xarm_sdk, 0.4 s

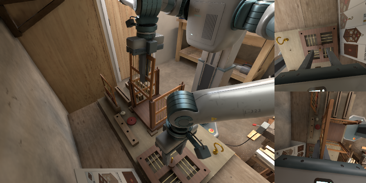R 614 143 314, 12 1 -99, -99 -7 -12, 5. L 652 388 121, 0 0 -100, 100 7 0, 56. Base. Camera 826 526 623, -31 -69 -65, -87 48 -9
right.set_servo_cartesian([613.8, 142.7, 313.9, -173.2, -0.1, -86.1])
right.set_gripper_position(31)
left.set_servo_cartesian([651.8, 387.6, 121.2, 179.8, -0.2, 94.1])
left.set_gripper_position(369)
base.move(0.0, 0.0, 0.0)

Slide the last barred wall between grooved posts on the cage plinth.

right.set_servo_cartesian([623.6, 144.0, 309.8, -180.2, 0.0, -86.1])
right.set_gripper_position(0)
left.set_servo_cartesian([651.8, 387.9, 121.0, 179.8, -0.2, 94.1])
base.move(0.2, 0.1, 0.0)
